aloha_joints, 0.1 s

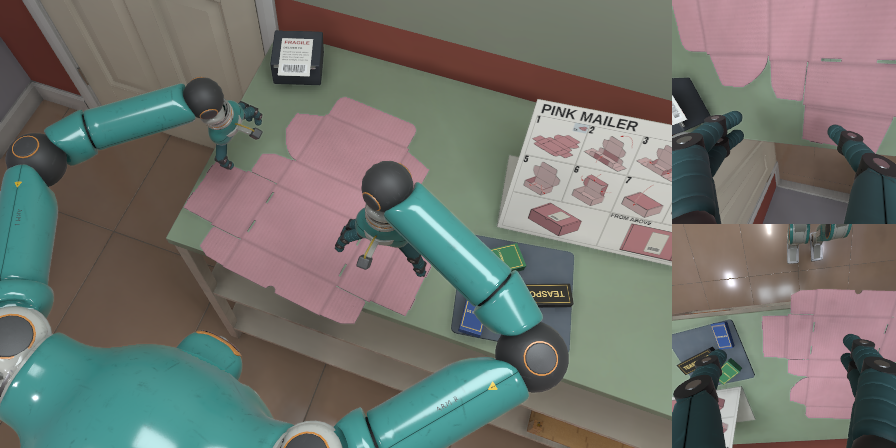R joints 97 71 -56 113 104 -103 -21, 428 -205 243, -1 -1 -100, 5 100 -1, 126, tips 0 -74 146, 12 73 147, -12 73 147. L joints 94 53 -70 81 78 -77 43, 630 175 122, 28 -2 -96, -95 12 -28, 95, tips 0 58 146, 12 -54 147, -12 -53 147. Torso joints 449. Base. Camera 10 -302 1232, 41 17 -90, 35 -94 -2
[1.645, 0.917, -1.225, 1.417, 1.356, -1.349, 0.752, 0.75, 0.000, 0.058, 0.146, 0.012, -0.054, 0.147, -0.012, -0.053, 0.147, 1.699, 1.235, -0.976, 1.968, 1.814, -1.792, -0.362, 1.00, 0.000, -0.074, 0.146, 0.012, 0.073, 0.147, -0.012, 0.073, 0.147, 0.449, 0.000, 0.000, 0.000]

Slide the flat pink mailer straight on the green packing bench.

[1.644, 0.917, -1.225, 1.416, 1.356, -1.348, 0.751, 0.68, 0.000, 0.052, 0.146, 0.012, -0.050, 0.147, -0.012, -0.050, 0.147, 1.665, 1.137, -1.023, 1.881, 1.716, -1.746, -0.365, 1.00, 0.000, -0.074, 0.146, 0.012, 0.073, 0.147, -0.012, 0.073, 0.147, 0.449, 0.000, 0.000, 0.000]
